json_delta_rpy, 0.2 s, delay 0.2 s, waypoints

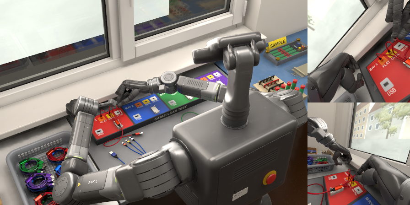R 608 46 95, 2 75 -66, 66 48 57, 0, tips 15 37 126, 17 51 125, 6 44 68, -10 41 60, -22 41 55. L 624 202 66, 17 6 -98, -98 15 -16, 5, tips 18 -32 106, 18 -62 108, 6 -44 74, -10 -40 66, -21 -39 60. Base. Camera -482 551 1160, 64 -39 -67, -52 -85 0

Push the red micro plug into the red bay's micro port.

{"right": {"position": {"x": 0.2, "y": 0.1, "z": 0.3}, "rotation": {"roll": 0.3, "pitch": 3.0, "yaw": 0.0}, "thumb": {"thumb_x": 1.2, "thumb_y": 11.6, "thumb_z": -3.1}, "index": {"index_x": 0.6, "index_y": -6.6, "index_z": -1.9}, "middle": {"middle_x": 0.0, "middle_y": 0.0, "middle_z": -0.6}, "ring": {"ring_x": 0.7, "ring_y": -0.4, "ring_z": -1.0}, "little": {"little_x": 0.4, "little_y": 0.0, "little_z": 0.1}}, "left": {"position": {"x": -0.2, "y": -0.1, "z": 0.2}, "grip": 0.05, "thumb": {"thumb_x": 0.2, "thumb_y": 0.2, "thumb_z": 0.1}, "index": {"index_x": 0.0, "index_y": 0.3, "index_z": 0.0}, "middle": {"middle_x": 0.0, "middle_y": -0.3, "middle_z": -0.5}, "ring": {"ring_x": 0.0, "ring_y": -0.1, "ring_z": -0.7}, "little": {"little_x": 0.2, "little_y": -0.1, "little_z": -0.3}}, "base": {"forward": 0.4, "left": 0.1, "turn_left": 0.0}}
